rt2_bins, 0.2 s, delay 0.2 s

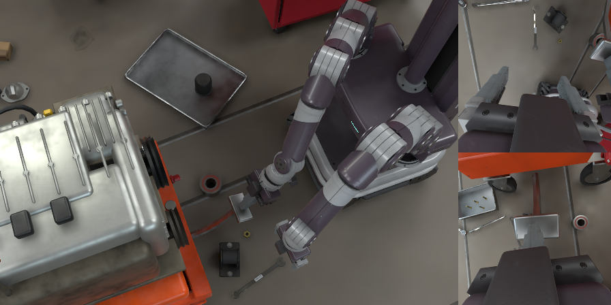R 527 160 368, 55 7 -83, 11 -99 -1, 0. L 468 332 415, 1 -7 -100, 8 -99 7, 94. Camera 774 623 1923, -15 -37 -91, -94 35 2

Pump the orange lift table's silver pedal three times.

0 132 127 137 128 127 126 255 128 128 128 128 128 128 0
